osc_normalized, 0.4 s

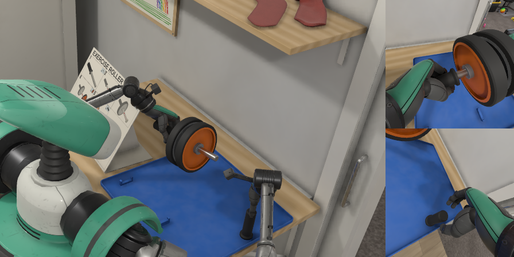R 547 -226 1011, 0 0 -100, 88 48 0, 49, tips 15 15 124, 23 79 126, 6 79 125, -10 40 66, -21 39 59. L 517 84 1082, -25 -57 -78, -97 20 16, 0, tips 15 -43 122, 20 -52 123, 4 -47 122, -12 -52 119, -27 -51 109. Base. Camera -454 -726 2026, 65 50 -57, 66 -75 10

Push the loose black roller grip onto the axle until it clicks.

[-0.003, 0.003, -0.264, -0.015, 0.002, 0.000, 0.04, 0.001, -0.001, 0.000, 0.000, -0.002, 0.000, 0.000, -0.002, 0.000, -0.003, -0.001, 0.002, 0.002, -0.001, 0.012, 0.000, 0.000, 0.000, 0.000, 0.000, 0.000, 1.00, 0.000, 0.000, 0.000, 0.000, 0.000, 0.000, 0.000, 0.000, 0.000, 0.000, 0.000, 0.000, 0.000, 0.000, 0.000, 0.000, 0.000, 0.000]
